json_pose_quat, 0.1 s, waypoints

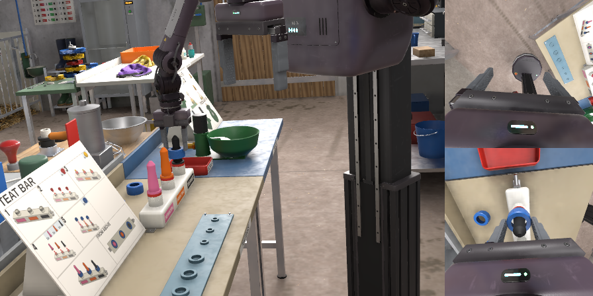R 102 -626 142, 0 0 -100, -64 77 0, 53. L 467 180 482, 0 0 -100, 0 -100 0, 110. Base. Camera 1075 863 639, -59 -76 -28, -77 63 -9
{"right": {"position": [0.102, -0.626, 0.142], "rotation": [0.001, 0.340, -0.941, -0.002], "gripper": 0.053}, "left": {"position": [0.467, 0.180, 0.482], "rotation": [0.001, -1.000, 0.000, 0.001], "gripper": 0.110}, "base": [0.000, 0.000, 0.000]}

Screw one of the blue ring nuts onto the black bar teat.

{"right": {"position": [0.101, -0.626, 0.130], "rotation": [0.001, 0.337, -0.941, 0.001], "gripper": 0.044}, "left": {"position": [0.467, 0.181, 0.482], "rotation": [0.000, -1.000, 0.000, 0.001]}}
